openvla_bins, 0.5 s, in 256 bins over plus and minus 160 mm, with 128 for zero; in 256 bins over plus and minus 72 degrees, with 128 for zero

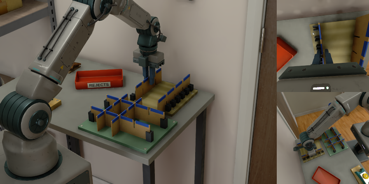R 41 -44 1760, 4 87 49, 83 25 -50, 14. Base. Camera 869, -4 -87 -49

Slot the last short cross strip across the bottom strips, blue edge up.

128 128 128 128 128 127 1 128 128 128
